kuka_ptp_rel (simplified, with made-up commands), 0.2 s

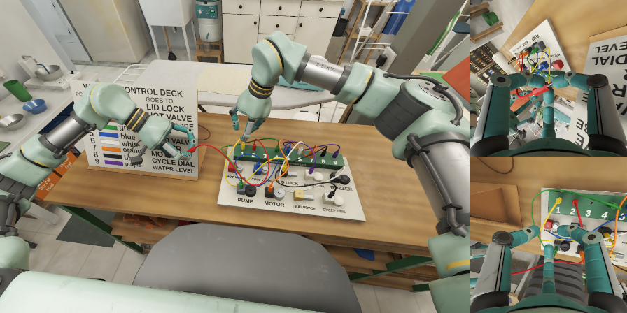R joints 88 13 -82 84 -122 101 -23, 537 34 993, 4 23 -97, -46 -86 -22, 33, tips 0 -25 147, 22 12 147, -21 12 146. L joints 47 55 -40 111 -104 92 106, 442 181 974, 0 -71 -71, 0 71 -71, 13, tips 0 15 131, 14 -7 131, -11 -6 132. Torso joints 378. Base. Camera 102 11 1406, 62 7 -78, 12 -99 0

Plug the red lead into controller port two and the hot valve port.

R: PTP_REL {A1 -5.77, A2 2.09, A3 7.74, A4 9.72, A5 0.70, A6 -6.44, A7 -1.90}
R: GRIP(33.2)
L: PTP_REL {A1 -0.01, A2 0.03, A3 0.02, A4 -0.06, A5 0.06, A6 0.02, A7 -0.08}
L: GRIP(0.0)
